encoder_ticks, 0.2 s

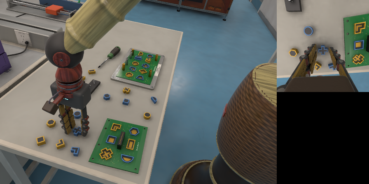R joints -32 46 24 66 0 43 114, 632 371 26, 0 0 -100, -99 -14 0, 40. Torso joints 261. Camera 335 660 531, 27 -71 -65, -90 -43 11
1688,2574,2325,2803,2046,2533,3343,40,261

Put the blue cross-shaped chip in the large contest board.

1688,2573,2326,2803,2046,2532,3344,19,261
